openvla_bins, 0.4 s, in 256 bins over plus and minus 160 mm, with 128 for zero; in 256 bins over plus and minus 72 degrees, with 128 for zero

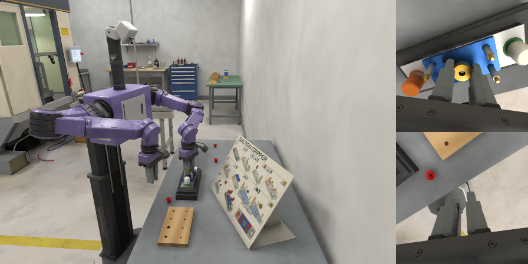R -186 191 1042, 2 94 34, -47 31 -83, 18. L -43 190 1256, 2 94 34, -58 29 -76, 25. Base. Camera 689, -2 -94 -34

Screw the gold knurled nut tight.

128 128 128 128 128 128 48 128 128 128 129 205 156 41 128 128 128
